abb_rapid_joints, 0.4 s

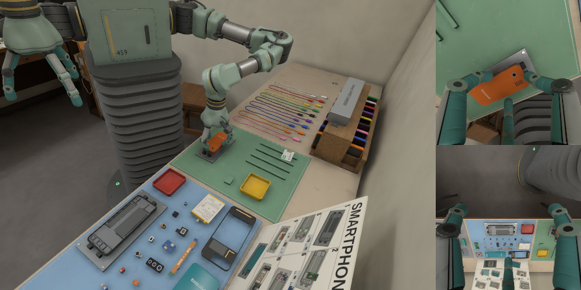R joints 106 49 -74 118 -120 140 110, 390 -229 314, 0 0 -100, 0 100 0, 142, tips 0 -82 147, 71 41 147, -71 41 147. L joints 83 42 -98 121 -131 98 -10, 410 174 45, 0 0 -100, 50 -87 0, 61, tips 0 39 146, 34 -19 146, -34 -19 146. Torso joints 345. Base. Camera 981 -130 584, -66 38 -65, 45 89 6
T_ROB_R: MoveAbsJ [106.5,48.5,-73.9,117.6,-120.4,140.5,110.4], vmax, fine, tool0;
T_ROB_R: g_MoveTo 142.1;
T_ROB_R: Set_thumb [0.0,-81.8,146.7];
T_ROB_R: Set_index [70.7,40.8,146.7];
T_ROB_R: Set_middle [-70.7,40.8,146.7];
T_ROB_L: MoveAbsJ [83.2,42.2,-97.8,120.8,-131.0,98.2,-10.4], vmax, fine, tool0;
T_ROB_L: g_MoveTo 61.3;
T_ROB_L: Set_thumb [0.0,38.5,146.5];
T_ROB_L: Set_index [33.6,-19.3,146.4];
T_ROB_L: Set_middle [-33.6,-19.3,146.4];
Set_torso [345.3];
Set_base [0.0,0.0,0.0];

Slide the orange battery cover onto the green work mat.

T_ROB_L: MoveAbsJ [83.1,42.1,-97.8,120.8,-131.0,98.2,-10.4], vmax, fine, tool0;
T_ROB_L: g_MoveTo 33.5;
T_ROB_L: Set_thumb [0.0,28.6,145.4];
T_ROB_L: Set_index [23.4,-13.2,144.8];
T_ROB_L: Set_middle [-23.7,-13.6,144.8];
